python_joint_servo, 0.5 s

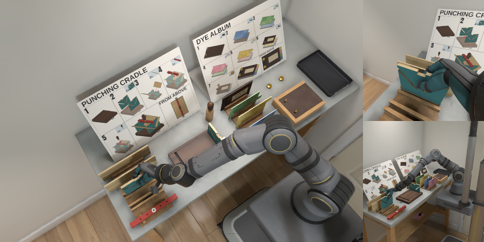R joints -15 50 46 93 66 -29 -33, 455 467 90, 1 63 -77, 100 -1 0, 3, tips 12 32 105, 17 48 105, 3 48 105. Torso joints 565. Base. Camera 114 464 1155, 38 -22 -90, -55 -83 -3
arm.servo_j([-0.266, 0.865, 0.806, 1.627, 1.159, -0.513, -0.569])
arm.gripper.move(0.003)
arm.move_thumb(0.012, 0.032, 0.105)
arm.move_index(0.017, 0.048, 0.105)
arm.move_middle(0.003, 0.048, 0.105)
torso.move(0.565)
base.move(0.000, 0.000, 0.000)

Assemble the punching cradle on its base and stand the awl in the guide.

arm.servo_j([0.122, 0.533, 0.953, 2.096, 1.017, -0.504, -0.242])
arm.gripper.move(0.000)
arm.move_thumb(0.013, 0.046, 0.100)
arm.move_index(0.017, 0.038, 0.102)
arm.move_middle(0.003, 0.043, 0.103)
torso.move(0.566)
